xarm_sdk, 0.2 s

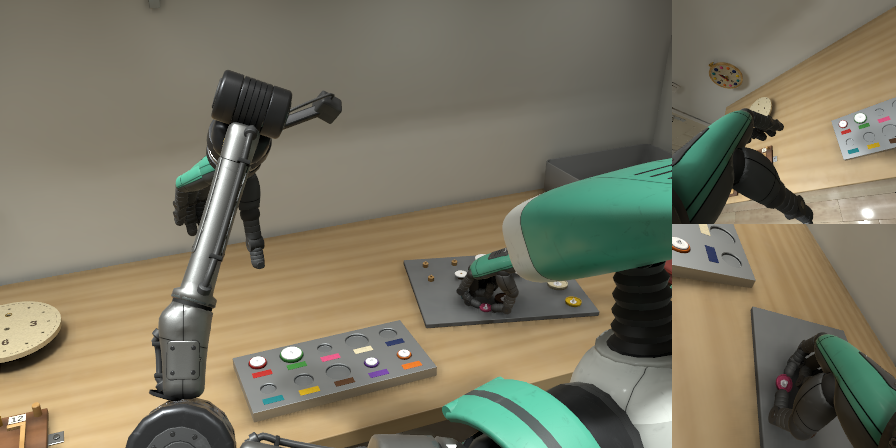R 533 -235 845, 0 1 -100, 88 47 1, 8, tips 17 30 106, 18 63 107, 7 44 68, -10 41 60, -21 40 55. L 467 285 1185, 0 0 -100, -100 0 0, 96, tips 15 12 123, 21 -106 124, 4 -106 125, -13 -107 122, -28 -104 102. Base. Camera -242 613 1578, 75 -50 -44, -57 -82 -3
right.set_servo_cartesian([533.3, -235.0, 845.2, 179.5, -0.4, 118.3])
right.set_gripper_position(75)
right.move_thumb(17.4, 29.6, 105.7)
right.move_index(17.8, 62.5, 107.2)
right.move_middle(6.7, 43.6, 67.7)
right.move_ring(-9.6, 40.9, 60.3)
right.move_little(-21.2, 40.2, 54.6)
left.set_servo_cartesian([467.2, 284.5, 1185.2, -179.9, 0.0, -90.0])
left.set_gripper_position(850)
left.move_thumb(15.0, 12.0, 123.1)
left.move_index(21.1, -105.7, 124.2)
left.move_middle(4.0, -106.2, 125.3)
left.move_ring(-12.5, -106.9, 121.5)
left.move_little(-28.1, -104.4, 102.2)
base.move(0.0, 0.0, 0.0)

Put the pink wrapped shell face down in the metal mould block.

right.set_servo_cartesian([533.5, -235.0, 849.3, 179.6, -0.4, 118.3])
right.set_gripper_position(55)
right.move_thumb(17.4, 30.1, 105.4)
right.move_index(17.8, 60.6, 107.2)
right.move_middle(6.6, 43.6, 67.9)
right.move_ring(-9.7, 40.8, 60.1)
right.move_little(-20.8, 40.2, 54.6)
left.set_servo_cartesian([467.3, 284.5, 1185.1, -179.9, 0.0, -90.0])
